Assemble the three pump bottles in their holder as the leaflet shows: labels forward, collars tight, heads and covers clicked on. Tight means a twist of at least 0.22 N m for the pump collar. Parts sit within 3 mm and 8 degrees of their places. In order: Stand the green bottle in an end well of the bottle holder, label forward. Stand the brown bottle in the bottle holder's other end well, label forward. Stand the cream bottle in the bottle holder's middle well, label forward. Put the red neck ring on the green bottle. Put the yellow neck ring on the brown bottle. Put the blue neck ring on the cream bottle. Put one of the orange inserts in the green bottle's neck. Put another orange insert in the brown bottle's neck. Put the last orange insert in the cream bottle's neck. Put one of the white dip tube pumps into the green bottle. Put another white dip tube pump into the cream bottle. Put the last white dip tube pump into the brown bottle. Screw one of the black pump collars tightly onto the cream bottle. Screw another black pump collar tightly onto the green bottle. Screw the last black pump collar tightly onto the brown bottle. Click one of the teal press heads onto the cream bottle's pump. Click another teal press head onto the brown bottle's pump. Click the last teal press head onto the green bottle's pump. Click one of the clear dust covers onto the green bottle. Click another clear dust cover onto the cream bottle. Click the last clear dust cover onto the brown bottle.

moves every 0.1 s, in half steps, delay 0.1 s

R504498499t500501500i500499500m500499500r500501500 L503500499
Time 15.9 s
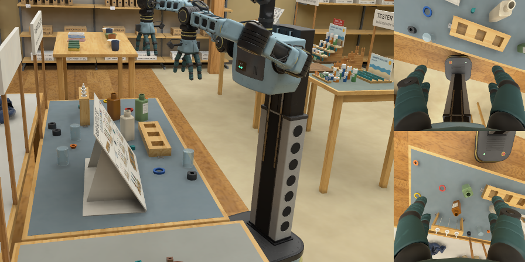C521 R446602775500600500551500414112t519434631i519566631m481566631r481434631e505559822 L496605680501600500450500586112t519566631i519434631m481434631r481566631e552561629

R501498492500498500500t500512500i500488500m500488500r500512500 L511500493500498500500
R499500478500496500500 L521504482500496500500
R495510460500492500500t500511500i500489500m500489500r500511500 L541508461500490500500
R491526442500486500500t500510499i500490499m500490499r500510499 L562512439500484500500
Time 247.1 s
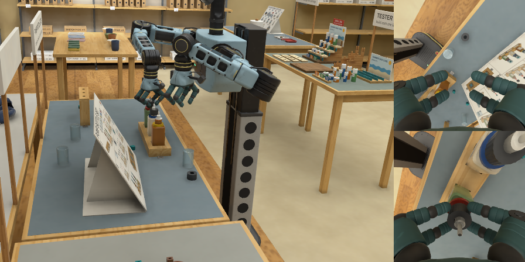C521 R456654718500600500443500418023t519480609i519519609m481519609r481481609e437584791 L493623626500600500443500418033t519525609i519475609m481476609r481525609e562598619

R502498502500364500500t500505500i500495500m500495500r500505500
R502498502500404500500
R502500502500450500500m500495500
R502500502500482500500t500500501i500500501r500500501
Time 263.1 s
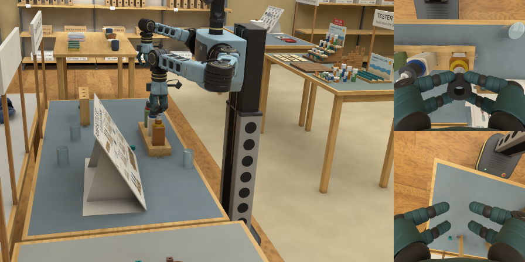C521 R441635823500600500550500414028t519478609i519522609m481522609r481478609e502601864 L470647668501600500525500403011t519514608i519486608m481487607r481514608e523592614

L504526500
L504518500
L502514500
L500512500
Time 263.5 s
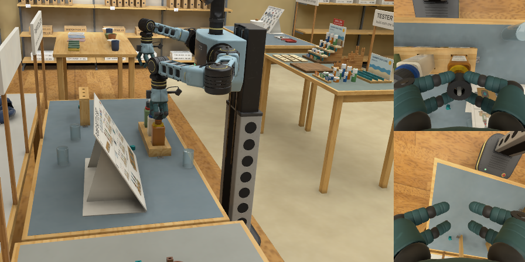C521 R441635823500600500550500414028t519478609i519522609m481522609r481478609e502601864 L470652668502600500525500403011t519514608i519486608m481487607r481514608e523594614

hold
hold
hold
hold
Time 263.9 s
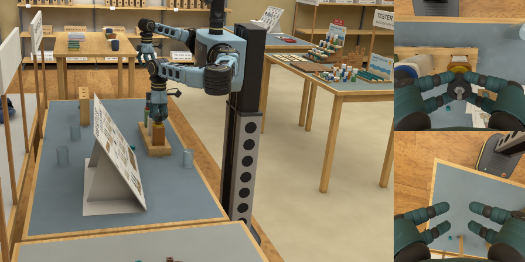C521 R441635823500600500550500414028t519478609i519522609m481522609r481478609e502600864 L470653668501600500525500403011t519514608i519486608m481487607r481514608e523594614

L504504500
L502506500502508500500
L502506498500548500500e500494498
L502504498500594500500i500509493m500507496
L502504498500626500500
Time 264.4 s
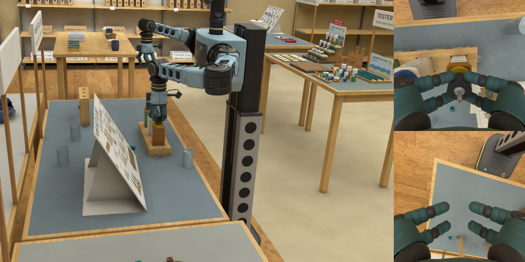C521 R441635823500600500550500414028t519478609i519522609m481522609r481478609e502600864 L470653668501600500502500400011t519514608i519486608m481487607r481514608e523593614

L502504498500638500500
L502504498500642500500
L502504498498644500500
L500504498498644500500e496496500
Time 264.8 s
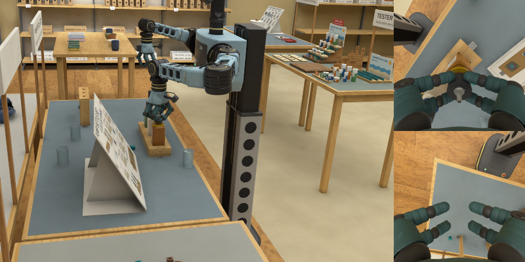C521 R441635823500600500550500414028t519478609i519522609m481522609r481478609e502600864 L470654668501600500427500432011t519514608i519486608m481487607r481514607e523594614

L500504498498644500500
L500504498498642500500
L502504498498642500500
L502504498498642500500
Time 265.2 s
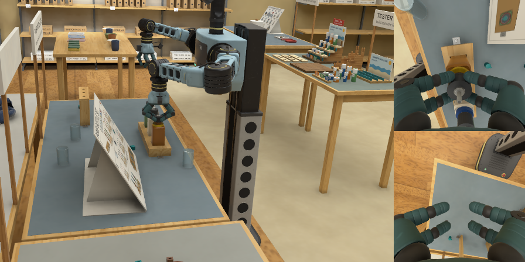C521 R441635823500600500550500414028t519478609i519522609m481522609r481478609e502600864 L470654668500600499400500510011t519514608i519486608m481487607r481514607e523593614

L500504498500644500500
L500504500500644500500e500494498
L500504500498644500500
L500504500498644500500
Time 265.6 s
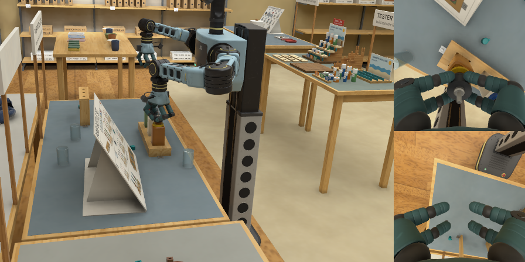C521 R441635823500600500550500414028t519478609i519522609m481522609r481478609e502601864 L470654668499600499442500582011t519514608i519486608m481487607r481514607e523593614

L502504500498644500500
L502504500500644500500
L502504500500642500500
L502502500500642500500
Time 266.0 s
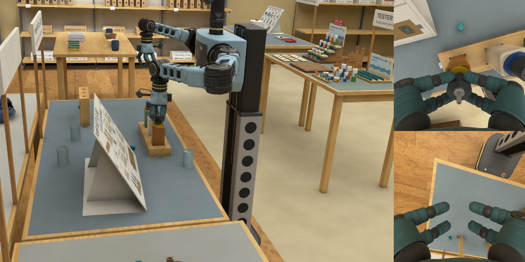C521 R441635823500600500550500414028t519478609i519522609m481522609r481478609e502601864 L470654668499600500524500597011t519513607i519486608m481486607r481514607e524593613

L502502500500644500500e500498500
L502504500500644500500
L502504500500644500500
L502502500500644500500
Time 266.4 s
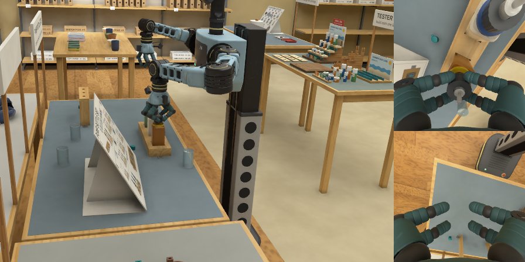C521 R441635823500600500550500414028t519478609i519522609m481522609r481478609e502600864 L470654668499600501589500546011t519513607i519486607m481486607r481514607e524593613

L502502500500644500500e498496498
L502504500500644500500
L502504500500636500500t500497499i500507495m500506498r500493496
L502504500500596500500t500499499i500503498m500502499r500498498
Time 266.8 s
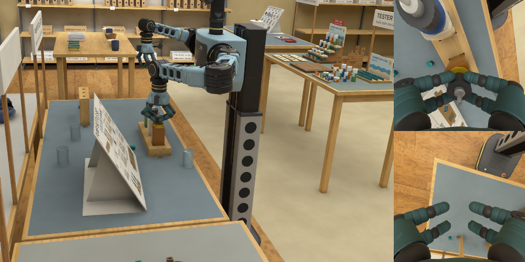C521 R441635823500600500550500414028t519478609i519522609m481522609r481478609e502600864 L470654668500600501593500464011t519513607i519486607m481486607r481514607e524593613

L502502500500550500500t500501500i500499500m500499500r500501500
Lt500503500i500497500m500497500r500503500
Lt500503500i500497500m500496500r500503500
Lm500497500
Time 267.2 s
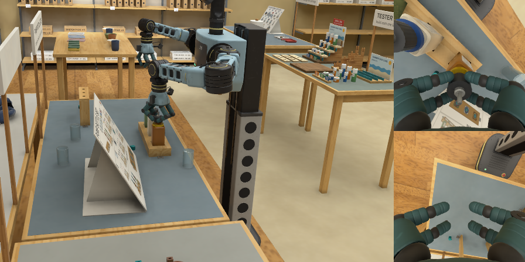C521 R441635823500600500550500414028t519478609i519522609m481522609r481478609e502600864 L470654668500600501583500445016t519516607i519483608m481484607r481516607e524593613

Lt500502500i500498500
hold
L502500500500492500500
L502498500500452500500
L502496500500406500500
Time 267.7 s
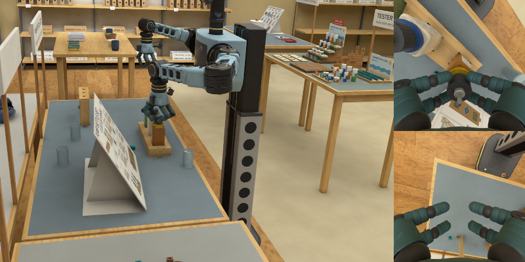C521 R441635823500600500550500414028t519478609i519522609m481522609r481478609e502601864 L470655668501600501585500447020t519518608i519482608m481482607r481518607e524593614

L502496498498372500500e498496498
L502496498498360500500
L502496500500356500500
L502494500500356502500
